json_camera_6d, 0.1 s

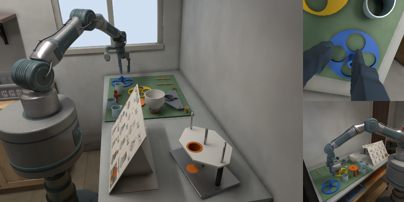R -213 -218 1643, 2 88 48, -100 5 -5, 36. Base. Camera 733, -1 -87 -49
{"arm": {"position": [-0.213, -0.218, 1.643], "rotation": [0.067, 0.475, -0.877, -0.998, 0.049, -0.049], "gripper": 0.036}, "base": [0.000, 0.000, 0.000]}

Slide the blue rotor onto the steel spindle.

{"arm": {"position": [-0.232, -0.221, 1.688], "rotation": [0.127, 0.477, -0.869, -0.992, 0.077, -0.103], "gripper": 0.036}, "base": [0.000, 0.000, 0.000]}
